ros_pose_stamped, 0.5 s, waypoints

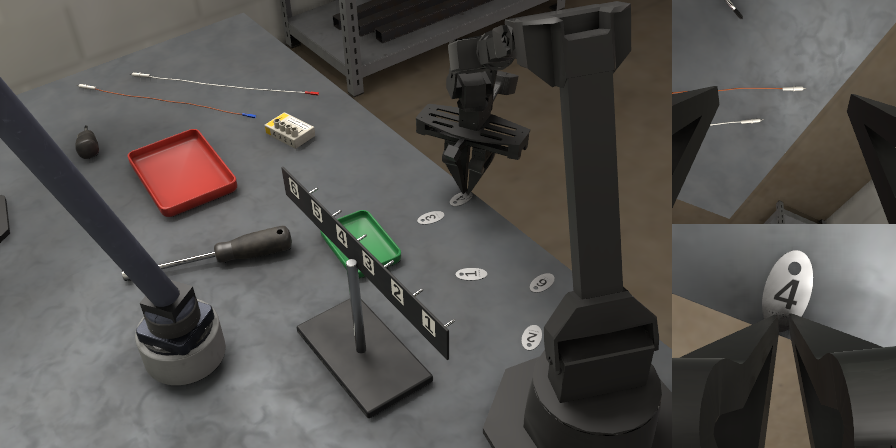R 399 -227 13, -3 2 -100, 10 99 2, 6. L 395 472 248, -5 6 -100, 3 100 6, 66. Camera -507 -517 779, 66 37 -66, 42 -90 -9
right_pose: {position: {x: 0.3992, y: -0.2271, z: 0.0133}, orientation: {x: -0.051, y: -0.999, z: -0.010, w: 0.014}}
right_gripper: {position: 0.0057}
left_pose: {position: {x: 0.3951, y: 0.4715, z: 0.2477}, orientation: {x: -0.012, y: -0.999, z: -0.030, w: 0.025}}
left_gripper: {position: 0.0660}

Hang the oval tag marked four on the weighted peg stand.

right_pose: {position: {x: 0.4013, y: -0.2259, z: 0.0147}, orientation: {x: -0.051, y: -0.999, z: -0.010, w: 0.013}}
right_gripper: {position: 0.0055}
left_pose: {position: {x: 0.3949, y: 0.4712, z: 0.2476}, orientation: {x: -0.012, y: -0.999, z: -0.028, w: 0.026}}
